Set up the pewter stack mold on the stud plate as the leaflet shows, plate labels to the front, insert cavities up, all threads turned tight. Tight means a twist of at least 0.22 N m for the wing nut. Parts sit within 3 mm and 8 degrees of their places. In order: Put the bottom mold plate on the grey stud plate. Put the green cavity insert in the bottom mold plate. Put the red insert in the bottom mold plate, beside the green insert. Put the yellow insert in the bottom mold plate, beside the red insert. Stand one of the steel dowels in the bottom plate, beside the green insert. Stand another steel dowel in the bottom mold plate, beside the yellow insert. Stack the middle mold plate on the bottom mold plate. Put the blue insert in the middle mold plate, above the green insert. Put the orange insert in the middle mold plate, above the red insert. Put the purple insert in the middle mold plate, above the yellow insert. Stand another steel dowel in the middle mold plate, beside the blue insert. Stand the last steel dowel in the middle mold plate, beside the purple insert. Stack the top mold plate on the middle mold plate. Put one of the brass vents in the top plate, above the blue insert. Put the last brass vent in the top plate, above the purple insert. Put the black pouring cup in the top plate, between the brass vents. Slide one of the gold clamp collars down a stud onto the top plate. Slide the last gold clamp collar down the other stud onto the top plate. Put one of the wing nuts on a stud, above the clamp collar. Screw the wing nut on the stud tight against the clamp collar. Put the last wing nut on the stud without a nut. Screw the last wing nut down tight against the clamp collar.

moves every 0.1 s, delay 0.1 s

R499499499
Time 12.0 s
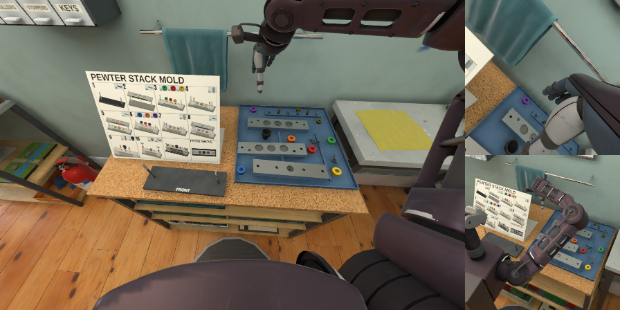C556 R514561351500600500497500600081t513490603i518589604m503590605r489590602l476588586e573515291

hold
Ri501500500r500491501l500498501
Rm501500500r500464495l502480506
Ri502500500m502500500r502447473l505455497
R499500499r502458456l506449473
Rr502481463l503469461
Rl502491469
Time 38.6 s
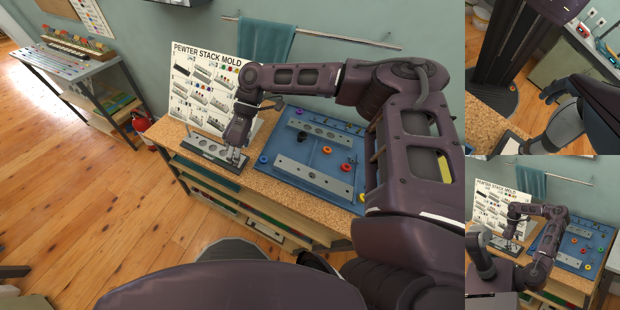C556 R503597314504600497451499413064t513501605i520577605m505578606r491533556l482533550e565542305

hold
R505500499500504500500t500502500i500497500m500498500
R510500499500508500500t500511500i500488500m500488500e514495493
R517500500501513500500t500508500i500493500m500492500e522490488
R522500500501516499500t500507500m500497499r500500499e528492484
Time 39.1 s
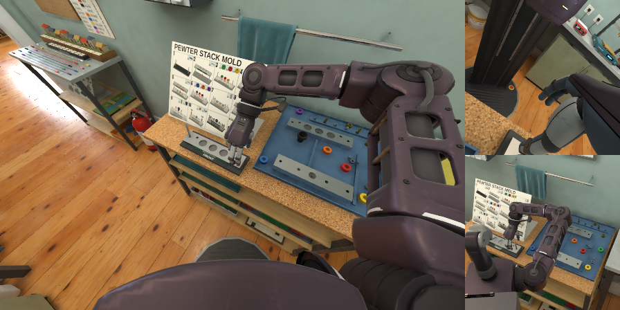C556 R505597314504600497446499416056t513504605i520573605m505574606r491533556l482533550e569542304

R525500500501518499500t500502500i500497500m500497500r500501500e532497481
R526501500501519500500i500499500m500499500e531499480
R526501500501520500500t500511499i500494500m500493499r500500499l501500499
R526501500501520499500t500502500i500498500m500498500r500499500l501500500
R526501500501519499500t500509499i500494500m500494499r500500499
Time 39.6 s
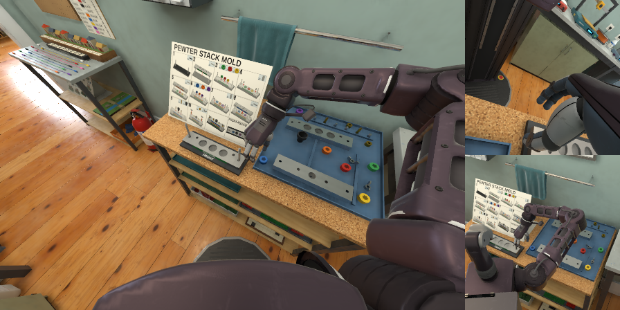C556 R517598314503600497422501437041t513513605i520567605m505566605r491534555l482533549e583540294

R526501500501519500500t500497500i500501500m500501500r500500501l500500501
R526502500501520500500
R526502500501520499500
R526502500500519499500
R526502500500519500500
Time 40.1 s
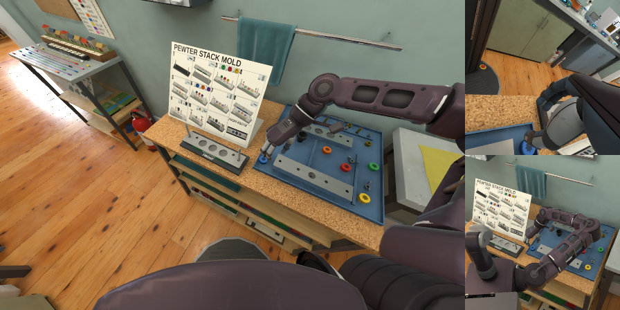C556 R531599315503600498405502468039t513514604i520565605m505565605r492534556l482533550e597542281

R526503500501519500500
R526503500501519499500
R526503501501519499500
R525503501501519500500
R526503500501519500500
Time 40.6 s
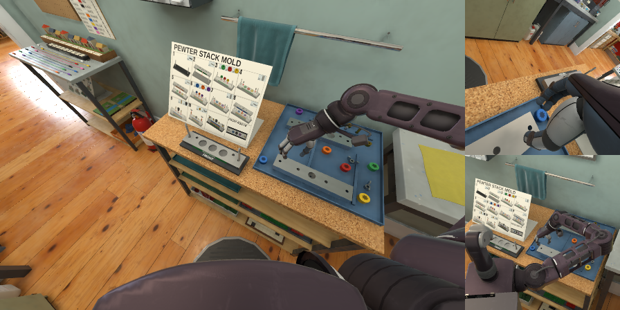C556 R545601315503600498400503502039t513513604i520566605m505565605r492534556l482533550e606545266

R526503500501520499500
R526504501500520499500
R526504501500520500500
R526504501501519500500
R526504500501519499500
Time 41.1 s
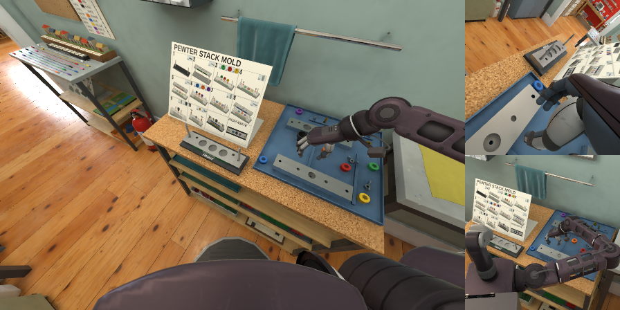C556 R559603316502600498407503537039t513513604i520566605m505565605r492534556l482533550e611550253

R526504500501519499500
R526504501501520499500
R525504501501519500500
R526505501500519500500
R526505501500519500500
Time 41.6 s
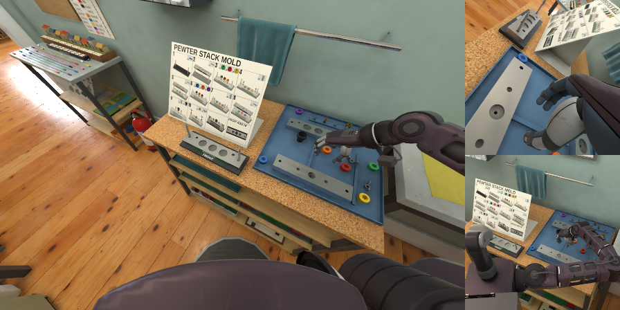C556 R573605316502600499425502566039t513513604i520566605m505565605r492534556l482533550e613554241

R526505501500520499500e499509484
R526505501501520499500
R525506501501519500500
R526506500500519500500
R526506501500519499500
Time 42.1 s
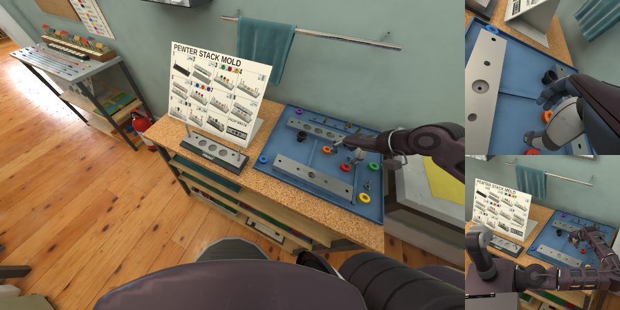C556 R587608317501600499453501588039t513513604i520566605m505565605r492534556l482533550e613558233

R526506501501520499500
R526506501501520500500
R525506501501519500500
R526506501500519499500
R526507501500520499500
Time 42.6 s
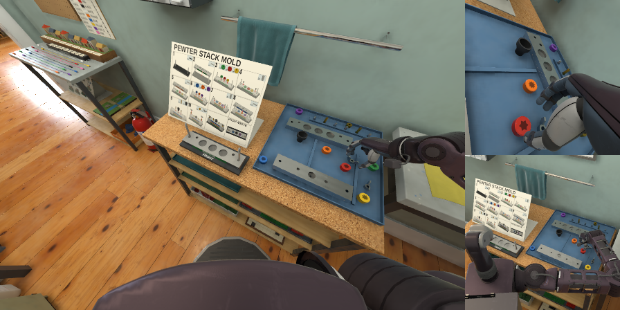C556 R601611317500600499486501599039t513513604i520566605m505565605r492534556l482533550e613559229

R526507501500520500500e499505498
R526507501500519500500e500503500
R525506501501519499500e500501502
R525508501500519499500
R525507501500520500500
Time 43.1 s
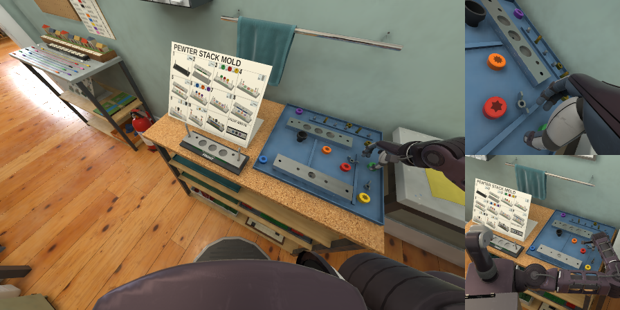C556 R615615317500600499520501598039t513513604i520566605m505565605r492534556l482533550e613560228

R523507501500517500500
R520506501501515499500
R515504501500511499500
R509502500500508500500
R504501500500504500500
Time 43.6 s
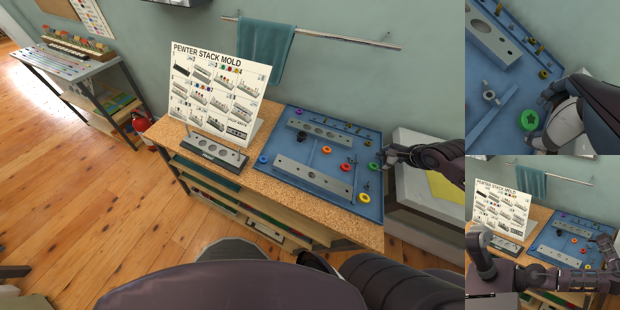C556 R626618318500600500548500588039t513513604i520566605m505565605r492534556l482533550e613559231

hold
hold
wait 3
R499499501
hold
hold
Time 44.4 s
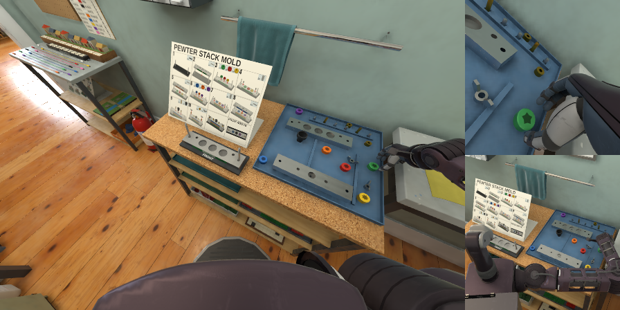C556 R628619318500600500551500586039t513513604i520566605m505565605r492534556l482533550e613559232

hold
R497507502
R495514503
R496515502
R498512501
R499507500
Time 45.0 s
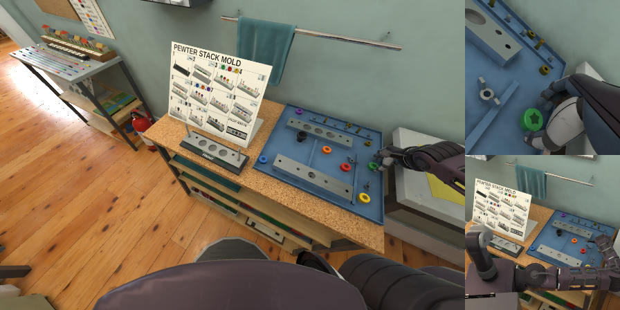C556 R627623319500600500551500586039t513513604i520566605m505565605r492534556l482533550e613558234

hold
hold
Rt500505500i500495500m500496500
hold
Rt500505500i500495500m500496500
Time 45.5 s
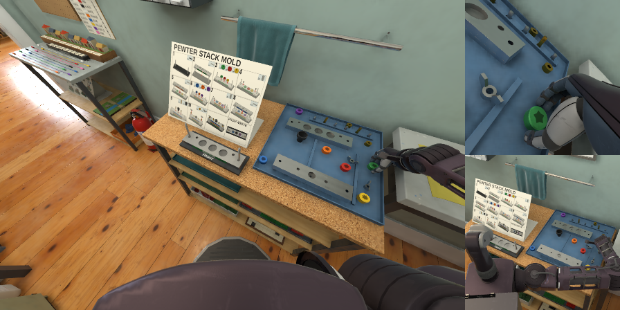C556 R627625319500600500551500586035t513516604i520563605m505563605r492534556l482533550e613558235

Rt500504500i500495500m500496500
Rt500504500i500495500m500496500
Rt500499500i500499500m500496501
Rm500498501
Rt500508498i499496499m500498499r500500499
Rt501516497i499492499m500496498r500500497l500500498
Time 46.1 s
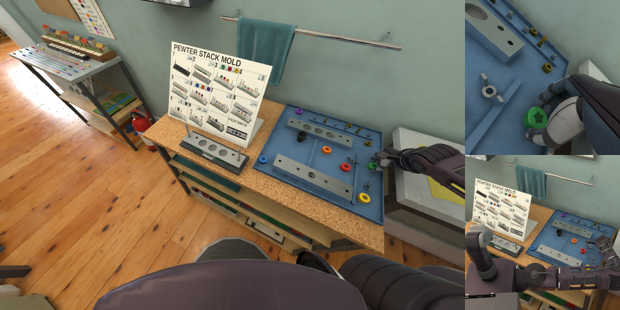C556 R627625319500600500551500586029t513517605i520559606m505558606r492534556l482533550e613558235

Rt501515497l501500498
Ri499492498m500495498l501500498
Rt501512497m500494498r500500498l501500498
Rt501513497r500500498
Rr500500498l500500498
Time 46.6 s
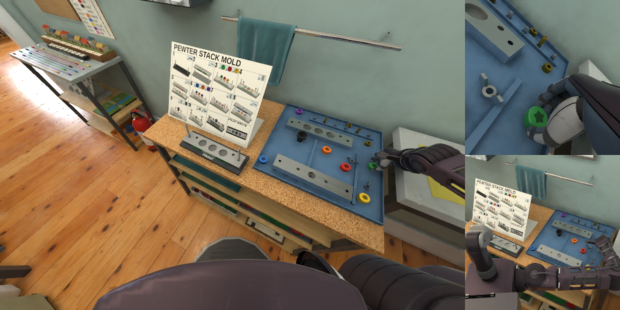C556 R627625319500600500551500586025t513520604i520558606m505558605r492534553l483533548e613558235

hold
Rt501514497i499492498r500500498l500500498
R497494500i499491498m500494498r500500498
R494484500t502515496r500500498l500501498
R484478502500499500500m500493498r500501498
R469477505500497500500t502516496
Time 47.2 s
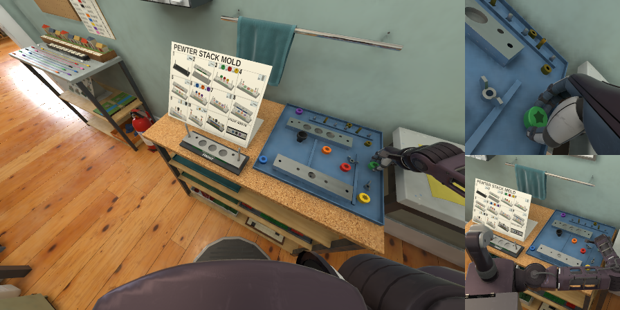C556 R626622319500600500551500586025t512520604i520558606m505558605r492533549l482533544e613558234

R455479508500496500500l500501499
R447483509500495500500t502518495i498490497m499492497r500501499
R444487509500494500500
R444489508500494500500
R443489509500495500500r499501500
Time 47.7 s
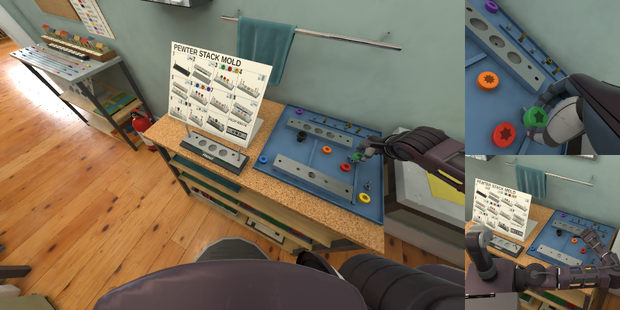C556 R604613322500600500544500590025t513520604i520558605m505558605r492535547l482535543e613556237

R443490509500495500500
R444490509500495500500
R443491508499494501500
R444491509499494501500e487487542
R444491509500494500500e484485544
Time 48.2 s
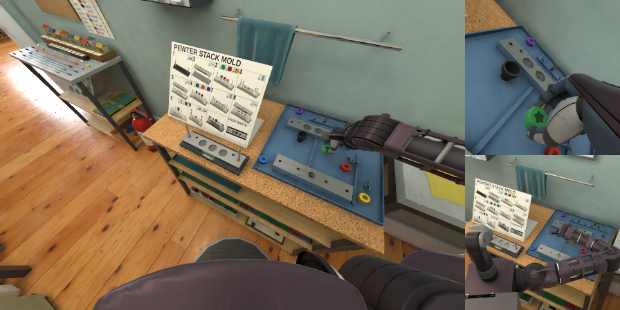C556 R575607327500600500536500593025t513520604i520558605m504557605r491536547l482535543e611551254

R443491509500495500500e478484547
R443492508500495500500e475486546
R442493508500495500500e470483546
R442493508500494501500e462475545
R443494508500494501500e457471541
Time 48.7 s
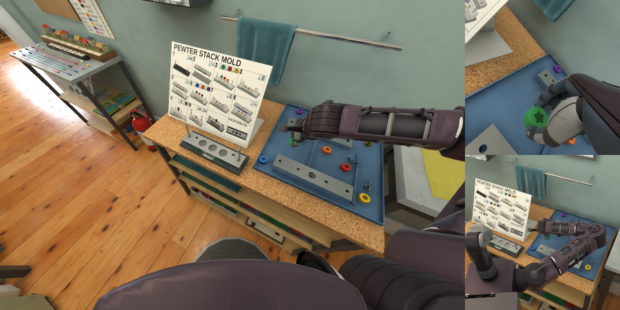C556 R546603332500600500527500596025t513520604i520558605m504557605r491536547l482535543e599543278

R444493508500495500500e454471537
R444495509500495500500e450479534
R443497508500494500500e450482529
R443501508500494500500e448486525
R444506508501495500500e448497523
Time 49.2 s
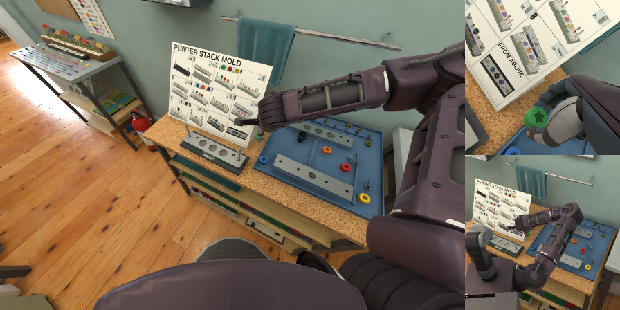C556 R518601336500600499517500599025t513520604i520558605m504557605r491536547l482535543e574530298

R444512508501495501500e450507521
R445516508500495501500e452513518
R445517508500495500500e452516515
R446517507500495500500e452517511
R449516506501495501500
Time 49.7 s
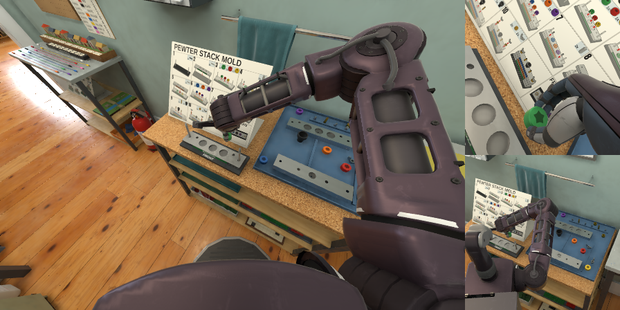C556 R489607341500600499508501600025t513520604i520558605m504557605r491536547l482535543e548533308

R455516506501495501500
R465515505501496500500e472522503
R476512504
R486508502501499500500
Rt501518495
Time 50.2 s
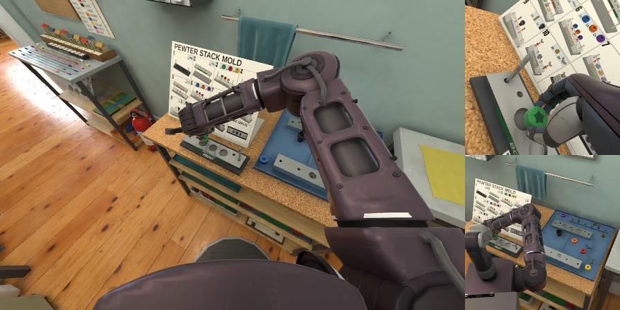C556 R469615344501600500501500600025t513520604i520558605m504557605r491536547l482535543e530543311

hold
hold
hold
hold
R501500499
hold
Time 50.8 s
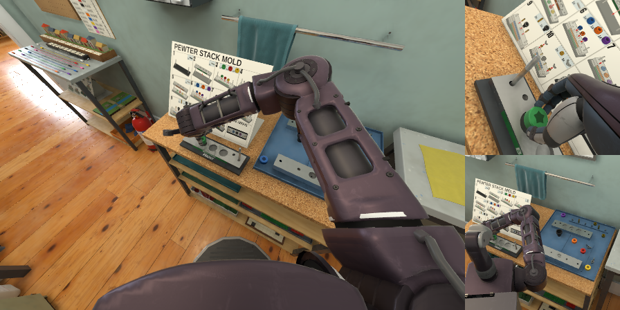C556 R467616345500600500501500600025t512520604i520558605m504558605r491536547l482535543e529544311

hold
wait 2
R499500498
R499501498
R499502498
R499503499500499500500
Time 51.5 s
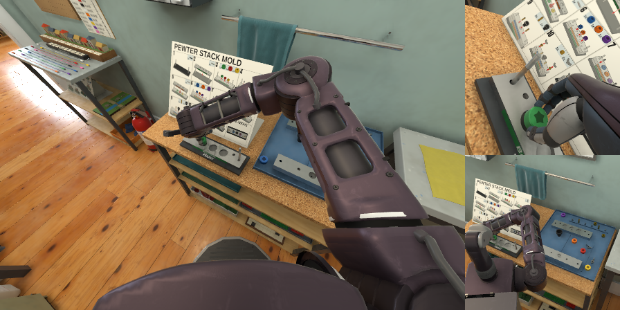C556 R467617344500600500501500600025t512520604i520558605m504558605r491536547l482535543e529544311

R499504499
R500505499
R500505499
hold
R499501499
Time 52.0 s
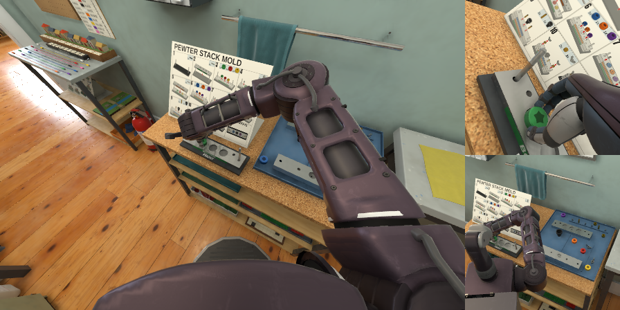C556 R467619344500600500500500600025t512520604i520558605m504558605r491536547l482535543e529546311

hold
hold
Rt501509498i500495499m500496499
Rt501500500i500499500m500499500
Rt500498500i500502500m500502500
Rt500496500i500504500m500504500
